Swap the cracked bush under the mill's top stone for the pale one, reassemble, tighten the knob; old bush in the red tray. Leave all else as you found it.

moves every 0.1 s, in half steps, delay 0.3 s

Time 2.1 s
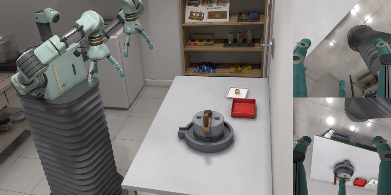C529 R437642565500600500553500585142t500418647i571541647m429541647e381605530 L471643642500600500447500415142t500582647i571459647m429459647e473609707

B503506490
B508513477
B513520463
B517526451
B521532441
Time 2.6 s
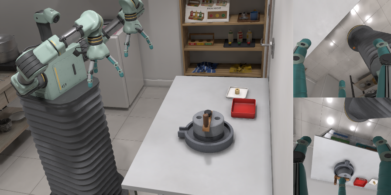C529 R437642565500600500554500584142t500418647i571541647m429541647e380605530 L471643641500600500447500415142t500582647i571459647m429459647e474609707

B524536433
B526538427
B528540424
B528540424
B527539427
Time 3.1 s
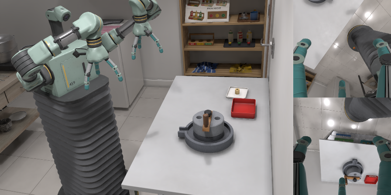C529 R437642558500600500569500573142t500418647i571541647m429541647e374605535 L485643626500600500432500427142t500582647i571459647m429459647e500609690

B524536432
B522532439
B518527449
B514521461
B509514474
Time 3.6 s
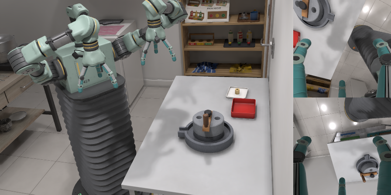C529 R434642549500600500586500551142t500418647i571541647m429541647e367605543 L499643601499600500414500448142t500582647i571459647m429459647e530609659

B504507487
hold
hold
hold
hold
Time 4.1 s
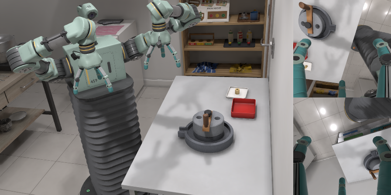C529 R432642544500600500592500540142t500418647i571541647m429541647e364605547 L503643588500600500408500460142t500582647i571459647m429459647e541608641

hold
R500498500 L516510493500508500500t500493500i494503500m506503500
L528524489500518500500t500488500i489506500m511506500
L547540479500526500500t500489500i490506500m510506500
L561552474500530500500t500491500i491506500m509506500
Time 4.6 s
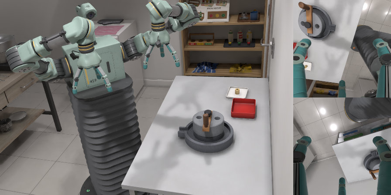C529 R431642545500600500592500540142t500418647i571541647m429541647e364605548 L502643588500600500409500460142t500582647i571459647m429459647e541609642

L571560467500534500500t500494500i491506500m509506500
L577562464499536499500t500495500i490505500m510505500
L577564464499540499500t500495500i490505500m510505500
L577562464499540499500t500493500i490505500m510505500
L575564466500540500500t500492500i490506500m510506500
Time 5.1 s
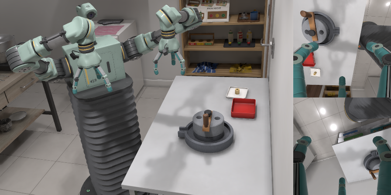C529 R431642545500600500592500540142t500418647i571541647m429541647e364605548 L513652583499600500403500478114t500566647i556468647m444468647e544614643

L575562466500540500500t500492500i490506500m510506500
R497498503 L575564466499540499500t500492500i496503500m504503500
L575562466499538499500t500492500i497502500m503502500
L573560466499536499500t500492500i498501500m502501500
L567556468499534499500t500497499i494504499m506504499
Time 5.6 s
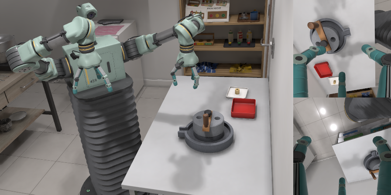C529 R431642545500600500592500540142t500418647i571541647m429541647e364605548 L531667575499600501400499508084t500556647i541476647m459476647e547621642

L553544477499532499500t500483497i477513493m523513493
L537530484499526499500t500495499i495503499m505503499
L520514492499518499500t500500501i507496501m493496501
L506504497
hold
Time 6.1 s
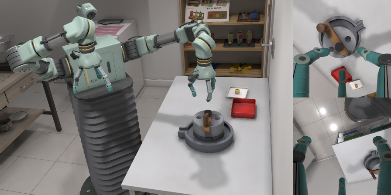C529 R431642545500600500592500540142t500418647i571541647m429541647e364605548 L547681567499600501406499535059t500543646i530483645m470483645e548628637

Lt500501500
hold
hold
hold
L496494501
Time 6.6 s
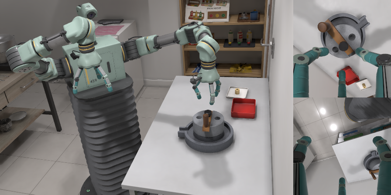C529 R431642545500600500592500540142t500418647i571541647m429541647e364605548 L550683566500600500410500543069t500543647i537479646m463479646e548629637

L494494503
L494494503
L494496503
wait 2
L494520503500510500500
L494548503500520500500t500496500i497502500m503502500
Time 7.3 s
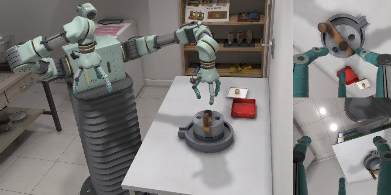C529 R431642545500600500592500540142t500418647i571541647m429541647e364605548 L550682566500600500409500543070t500543647i537479646m463479646e548629637

L493574504500530500500t500488500i490506500m510506500
L494584506500534500500t500488500i490506500m510506500
L494576506500534500500t500487500i490506500m510506500
L496560504500530500500t500487500i490506500m510506500
L496534501499520499500t500487500i490506500m510505500
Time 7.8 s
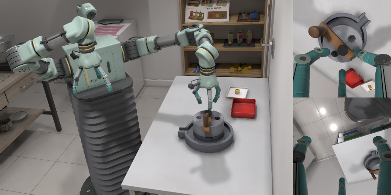C529 R431642545500600500592500540142t500418647i571541647m429541647e364605548 L549692566500600500416500554056t500535647i532482646m468482646e549632637

Lt500488500i490506500m510506500
Lt500498499i492504500m508504500
L499500501500500500500t500484491i482510490m518510490
Lt500470481i466520473m535520473
L499500501t500461471i458525457m543524457
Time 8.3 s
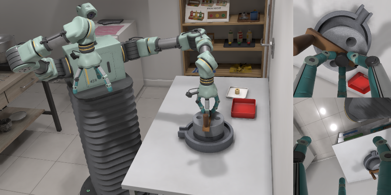C529 R431642545500600500592500540142t500418647i571541647m429541647e364605548 L548702567500600500426500567029t500521649i520488648m479488648e550638637

Lt500462473i459525460m543524459
hold
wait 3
L499496501500466500500
L499496501500428500500
L499496501500394500500
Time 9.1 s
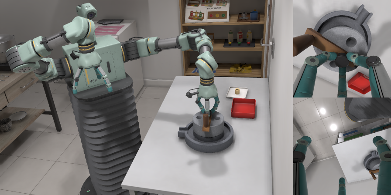C529 R431642545500600500592500540142t500418647i571541647m429541647e364605548 L548702566500600500426500567026t500520646i518489646m481490646e550638637

L499496499499376499500m538527461
L497494497499368499500i453518460m534530463
L497494494499364499500i450513460m529533465
L499494493500362497500
L500494494500362497500i450512460m528535465
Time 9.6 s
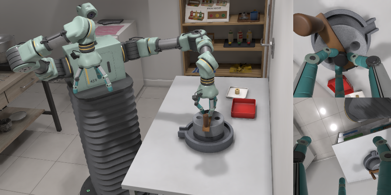C529 R431642545500600500592500540142t500418647i571541647m429541647e364605548 L549702568499600501402499519026t500519646i525497646m491483644e551640638

L500494497501362499500
L500494500500362500500t501464474m534533462
L497494503500364500500e500524494
L496494504500364500500t501464475i458521462m540529461
L493494504500364500500
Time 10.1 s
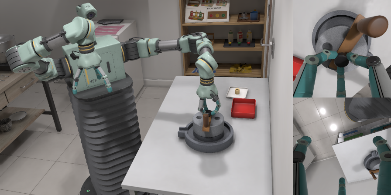C529 R431642544500600500592500540142t500418647i571541647m429541647e364605548 L548702566500600500434500425026t500519646i519491646m483488646e551643637

L491494503501364499500i461523463m543526460
L491494503501366499500
L491494503501366499500
L492494500500366500500
L492494500500364500500i462524463m543525460
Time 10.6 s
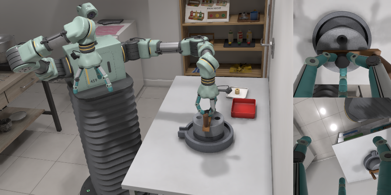C529 R431642545500600500592500540142t500418647i571541647m429541647e364605547 L549702566500600500532500405026t500519646i515488645m478491646e552648637

L492494500500364500500
L493494498500364500500
L494494497500366500500
L494494497500366500500
L494494497500366500500
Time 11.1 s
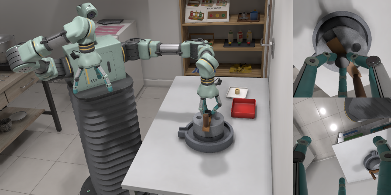C529 R431642545500600500592500540142t500418647i571541647m429541647e364605547 L549702567500600500598500480026t500519646i516488645m479490646e552652637

L497494497500364500500t500471483i468519475m535522473
L497494497500364500500t500489496i487507494m514509494
L497494497500366500500t500501500i500499500m500500501e496504490
L499496499500376500500t500502500i501498500m498500500
L499496499500398500500t500502499i501497499m497499499
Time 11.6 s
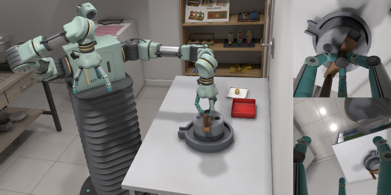C529 R431642545500600500592500540142t500418647i571541647m429541647e364605547 L548702567500600500567500574026t500519646i517489645m479490646e551657636

L497496500500466500500t500502499i502498499m496499499
L496496501500538500500t500505499i504498500m496497500
L497496503500596500500t500505500i505498501m498498501
L497496503500622500500i503499501
L497496503500632500500
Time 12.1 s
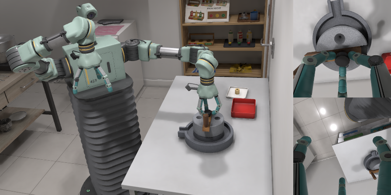C529 R431642545500600500592500540142t500418647i571541647m429541647e364605548 L549702566500600500492500600034t500525646i520487646m477488646e551658635

L496498501500634500500i501500500m500499500
L496498501500634500500
L497496500500634500500
L499496501500634500500
L499496501500636500500
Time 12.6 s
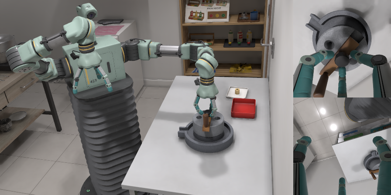C529 R431642545500600500592500540142t500418647i571541647m429541647e364605548 L549702566500600500571500571042t500529646i524485646m475486647e551654636

L497496503500636500500
L496496501500636500500
L496496501500634500500
L497496500500634500500
L499496501500634500500
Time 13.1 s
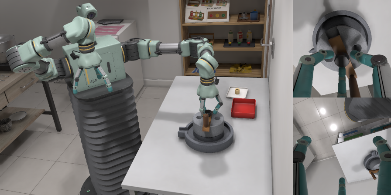C529 R431642545500600500592500540142t500418647i571541647m429541647e364605548 L549702566500600500597500475043t500529646i525485646m475485647e551649637

L499496501500636500500
L497496503500636500500
L496496501500636500500
L497498500499636501500
L497498500499636501500
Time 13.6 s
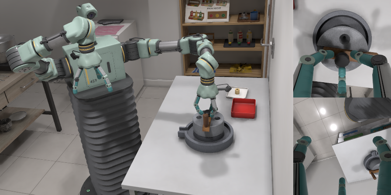C529 R431642545500600500592500540142t500418647i571541647m429541647e364605548 L549702566500600500527500404043t500529646i525485646m475485647e551644637

L499496501500634500500
L499496501499634499500
L497496503500634500500
L497496503500636500500
L497496503500636500500
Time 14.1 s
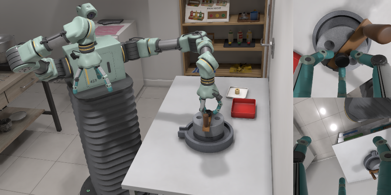C529 R431642545500600500592500540142t500418647i571541647m429541647e364605548 L549702566500600500430500428043t500529646i525485646m475485647e550641637

L499498501500634500500t500496500i497502500m504502500
L497496500500624500500t500489500i490506500m510506500
L497496500500608500500t500489500m510506500
L496496501500572500500t500497500i490506500m511506500
L499498501t500492497i492506496m510505495
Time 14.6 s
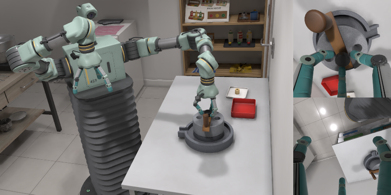C529 R431642545500600500592500540142t500418647i571541647m429541647e364605548 L549702566500600500403500524041t500529646i525485646m475486647e550638637

L499498501500510500500t500476487i474516481m528516480
Lt500464476i461523463m541523461
Lt500461472i458525458m543524457
L499496501500494500500t500464476i460523463m541523462
L499494501499464499500t500469481i465521471m536520470
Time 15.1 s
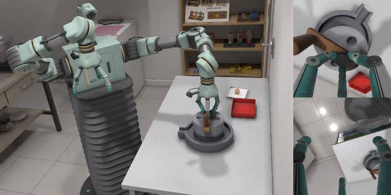C529 R431642545500600500592500540142t500418647i571541647m429541647e364605548 L549702566500600500427500568027t500523647i518489647m482490647e550636637

L499494501499428499500t500475487i471518479m530517478
L499494501500396500500t500479489i475516483m526515482
L497494500500378500500t500481491i478514486m523513485
L497494500500368500500t500482492i480512488m522512487
L497494500500364500500t500483493i481511489m520511488
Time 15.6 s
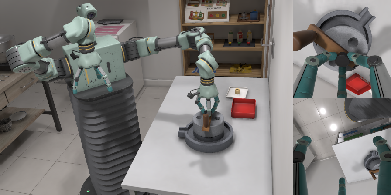C529 R431642545500600500592500540142t500418647i571541647m429541647e364605548 L549702566500600500415500553026t500522646i518490646m482490646e550637637

L497496500500364500500t500484493i482511490m519511489
L497496500499364499500t500485493i483511490m519510489
L497496500499364499500t500485494i484511491m519510490
L497496500500364500500t500486494i485510491m518510490
L497496500500366500500
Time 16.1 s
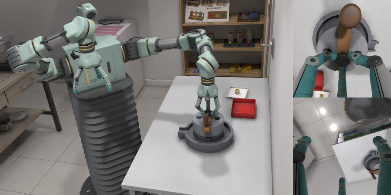C529 R431642545500600500592500540142t500418647i571541647m429541647e364605548 L549702566499600500409499458027t500522646i518489646m481490647e550639637

L499496499500366500500e500524492
L499494499501364499500
L499496499500364500500m517510491
L499496499499364499500t500487495
L499494501499364499500
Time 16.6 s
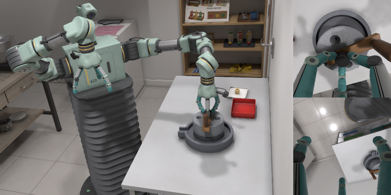C529 R431642545500600500592500540142t500418647i571541647m429541647e364605548 L549702566499600500490500401027t500522646i518489646m481489647e551643637

L499496501501364499500
L499496501500364500500
L499496501500366500500
L499494501500366500500
L499496501500364500500
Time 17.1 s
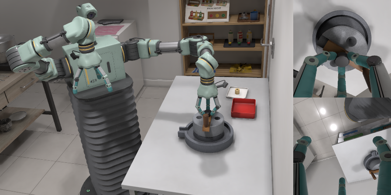C529 R431642545500600500592500540142t500418647i571541647m429541647e364605548 L549702566500600500581500441027t500521646i519488646m482488647e551647637

L497496500500364500500t500488495m516512491
L497496500500364500500
L499496501500366500500
L499496501501364499500
L499496501501366499500t500491496i487508494m511509494
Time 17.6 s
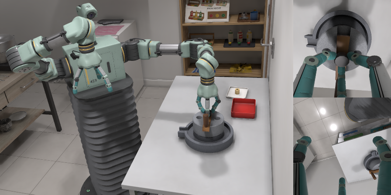C529 R431642545500600500592500540142t500418647i571541647m429541647e364605548 L549702566500600500591500540027t500521646i519489646m482488647e551652637

L499496501500374500500t500497499i495503498m504503498
L499496501500398500500t500501500i500499500m499499500
L499496501500464500500t500501500i502498500m498499500
L496496501500536500500t500502500i502498500m497498500
L496496501500594500500t500503500i503498500m496498500
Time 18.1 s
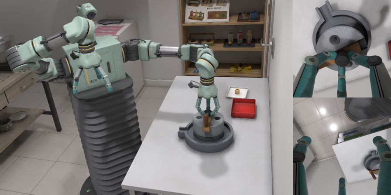C529 R431642545500600500592500540142t500418647i571541647m429541647e364605548 L549702566500600500522500597028t500523647i520489646m482489647e551656635

L496496501500622500500t500505500i504497500m495498500
L497496503500632500500t500503500i502498500m496499500
L497496503500636500500
L497496503500636500500
L496496501500636500500m499500500
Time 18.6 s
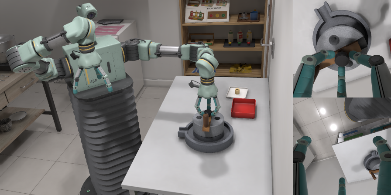C529 R431642545500600500592500540142t500418647i571541647m429541647e364605548 L549701566500600500536500593038t500527647i524487647m478486647e551655636

L496498501500634500500
L496496501500634500500
L496496501499634501500
L496496501500636500500
L499496501500636500500
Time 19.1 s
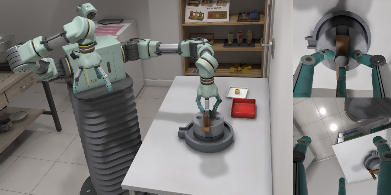C529 R431642545500600500592500540142t500418647i571541647m429541647e364605548 L549702566500600500599500516042t500529647i525485647m475486647e551650637

L497498503500636500500
L497496500500634500500
L496496501500634500500
L496496501500636500500
L497498503500636500500
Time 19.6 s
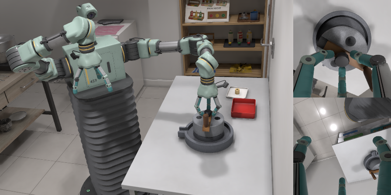C529 R431642545500600500592500540142t500418647i571541647m429541647e364605548 L549701566500600500564500423042t500529647i525485647m475486647e551645637

L497496503499636501500
L499496501499634501500
L497496503500634500500
L497498503500636500500
L496496501500636500500
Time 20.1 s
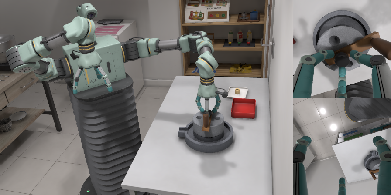C529 R431642545500600500592500540142t500418647i571541647m429541647e364605548 L549702566500600500465500406042t500529647i525485647m475486647e551641637

L497496500500636500500
L497496500500634500500
L497496503500634500500t500495500i496503500m504502500
L497496503500624500500t500487500i489506500m511506500
L497496503500608500500t500487500i489506500m511506500
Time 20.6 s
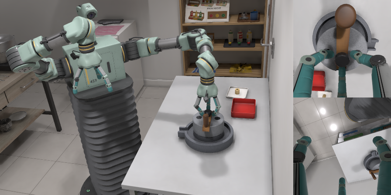C529 R431642545500600500592500540142t500418647i571541647m429541647e364605548 L549702566500600501402500483042t500529647i525485647m475486647e550638637

L497496500500572500500t500495500i491505500m511507500
L499498501500536500500t500494496i494505496m507504496
Lt500489494i489509492m513506492
Lt500487493i487509491m514506491
Li489508493m513506493
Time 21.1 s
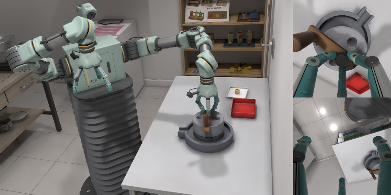C529 R431642545500600500592500540142t500418647i571541647m429541647e364605548 L549701566500600500424500565029t500522649i519488649m480489649e550636637

L496496501499494499500t500489495i489508494
L496496501499464499500m512506494
L497494500500428500500
L497494500500396500500
L497494500500378500500
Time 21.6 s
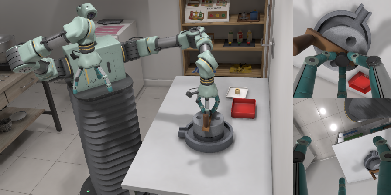C529 R431642545500600500592500540142t500418647i571541647m429541647e364605548 L549702566500600501426500568028t500521647i519488647m481489647e550636637

L497494500499368499500
L499494501499364499500t500488495i486509493m513508493
L499494501499364499500t500486494i485510492m515509492
L499494501500364500500t500485493i483511491m516510491e502522493
L499494501500364500500
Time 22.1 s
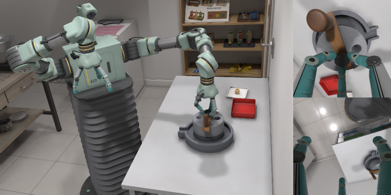C529 R431642545500600500592500540142t500418647i571541647m429541647e364605548 L549702566500600501400500499028t500522647i519489647m481489647e550638637

L499494501500364500500
L497494503500364500500t500485494
L497494503500364500500
L497494503500364500500
L496494501501366499500
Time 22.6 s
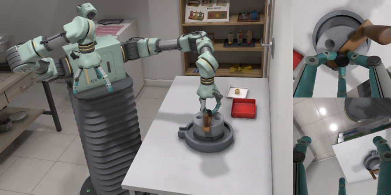C529 R431642545500600500592500540142t500418647i571541647m429541647e364605548 L549702566499600500451500413027t500521647i519489647m481489646e551642637

L496494501501366499500
L496494501501364499500
L497494503500364500500
L497494503500364500500
L497494503500366500500
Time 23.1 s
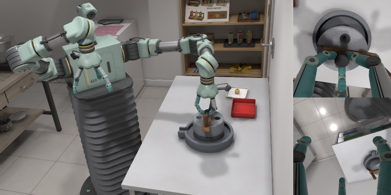C529 R431642545500600500592500540142t500418647i571541647m429541647e364605548 L549702566500600500550500413027t500521647i519489647m481489646e551645637

L496494501500364500500
L496494501500364500500
L496494501500364500500
L496494501500366500500
L496494501500366500500
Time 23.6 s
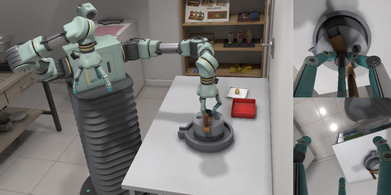C529 R431642545500600500592500540142t500418647i571541647m429541647e364605548 L549702566500600500600500499027t500521647i519489647m481489646e551649637

L496494501500364500500
L496494501500366500500t500489495i487508494m512508494
L496494501500374500500t500496498i496503498m504503498
L496494501500398500500t500501500i501500500m499500500
L496494501500464500500t500502500i502499500m498499500
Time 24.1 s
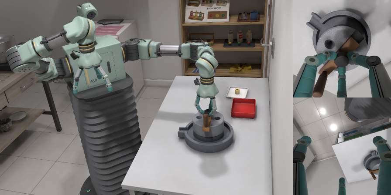C529 R431642545500600500592500540142t500418647i571541647m429541647e364605548 L549701566500600500551500586027t500521647i519489647m481489646e551654636

L496496501500536500500t500503500i502498500m498498500
L497496503500594500500t500503500i503498500m497498500
L499498501500622500500t500505500i504497500m495497500
L499498501500632500500i503498500m497499500
L499498501500634500500
